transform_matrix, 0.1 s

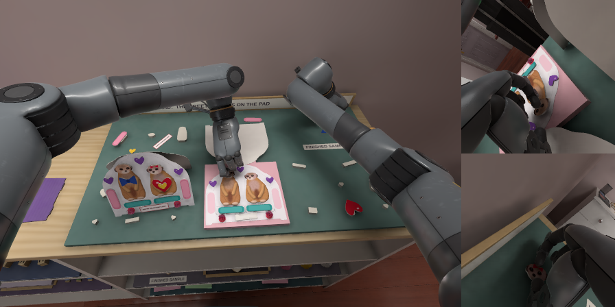R 717 -330 22, 0 0 -100, 24 -97 0, 9, tips 17 28 107, 25 63 109, 6 44 66, -13 42 59. L 505 -1 40, 3 -22 -97, 100 7 1, 17, tips 17 -24 107, 26 -70 110, 6 -44 74, -13 -40 67. Base. Camera 128 -1 553, 63 0 -78, -1 -100 0
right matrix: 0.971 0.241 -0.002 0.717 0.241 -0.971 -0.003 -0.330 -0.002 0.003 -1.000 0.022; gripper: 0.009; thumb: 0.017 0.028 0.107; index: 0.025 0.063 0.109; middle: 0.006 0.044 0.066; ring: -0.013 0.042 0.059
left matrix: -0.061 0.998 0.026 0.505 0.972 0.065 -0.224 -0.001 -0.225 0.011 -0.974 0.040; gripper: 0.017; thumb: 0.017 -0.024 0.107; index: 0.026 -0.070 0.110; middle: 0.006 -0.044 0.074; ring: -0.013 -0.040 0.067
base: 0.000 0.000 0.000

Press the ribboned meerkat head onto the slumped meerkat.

right matrix: 0.919 0.395 0.000 0.693 0.395 -0.919 -0.003 -0.303 -0.001 0.003 -1.000 0.047; gripper: 0.000; thumb: 0.017 0.031 0.106; index: 0.025 0.060 0.107
left matrix: -0.297 0.952 0.073 0.512 0.934 0.305 -0.184 0.023 -0.197 0.013 -0.980 0.052; thumb: 0.017 -0.023 0.107; ring: -0.013 -0.041 0.066
